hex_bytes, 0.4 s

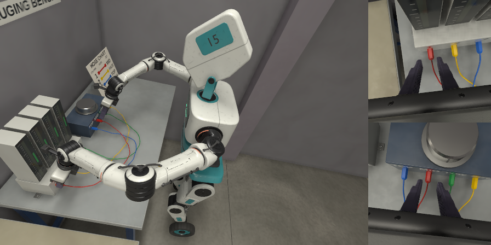R -340 842 859, -35 94 2, 11 1 99, 36. L -383 842 421, -34 94 4, 10 -1 100, 36. Base. Camera 946, 12 69 72, 98 -18 0

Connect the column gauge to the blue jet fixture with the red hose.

6218C1442800800800B8F61B736445800800800B8F800800800
